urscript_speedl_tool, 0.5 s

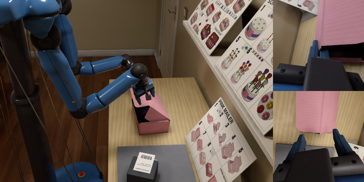R 58 807 1201, 17 90 40, 85 -34 40, 70. L 71 887 1428, 58 49 -66, -69 72 -7, 7. Base. Camera 1049, 1 54 84, 100 -1 0

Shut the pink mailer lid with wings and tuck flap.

speedl(in_tool([0.177, 0.035, 0.074, -0.20, -0.71, 0.44]), a=5) # right
rq_move(65) # right
speedl(in_tool([0.000, 0.000, 0.000, 0.00, 0.00, 0.00]), a=5) # left
rq_move(255) # left
set_base([0.000, 0.000, 0.000])
